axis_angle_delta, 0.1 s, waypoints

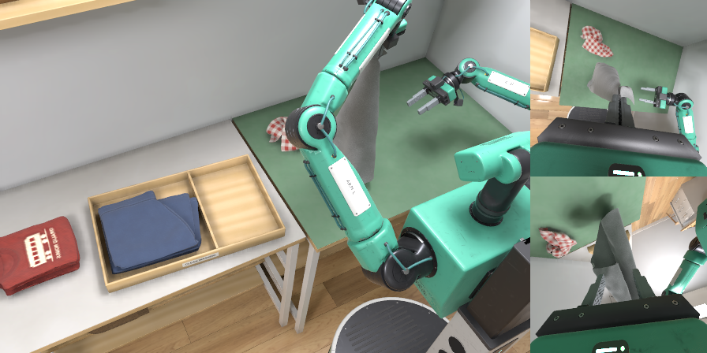R 553 -219 1072, -2 91 -41, -97 8 22, 52. L 563 3 1352, 30 -22 -93, 1 -97 23, 2. Base. Camera -319 820 2166, 57 -30 -76, -45 -89 3

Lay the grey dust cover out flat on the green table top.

right position: 0.4 0.8 -1.6; rotation: -0.41 0.86 -0.31 8.1
left position: -0.6 1.2 -1.6; rotation: 0.37 -0.45 -0.81 0.4; gripper: 0.2
base: 0.0 0.0 0.0
